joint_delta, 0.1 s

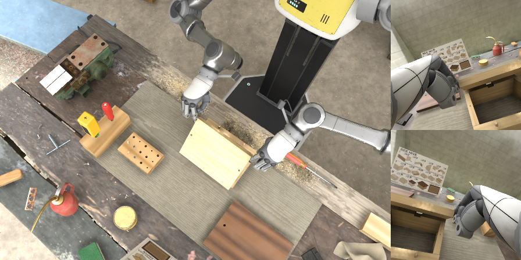R joints 24 33 -50 126 -9 -81 80, 589 -105 997, 35 24 -91, 93 -18 31, 0, tips 23 48 87, 18 54 135, 7 47 80, -11 43 72. L joints 40 55 -71 127 -6 -66 105, 593 130 997, 34 -31 -89, -94 -9 -33, 0, tips 22 -48 87, 19 -51 134, 6 -47 81, -11 -43 72. Torso joints 815. Base. Camera 999 182 2055, -33 -23 -92, -61 79 2

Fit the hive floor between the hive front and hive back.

R494493492504495503502500t500500500i502487495m500500500r500500500 L493493497506492501501500t500500500i502507498m500500500r500500500 B500500500
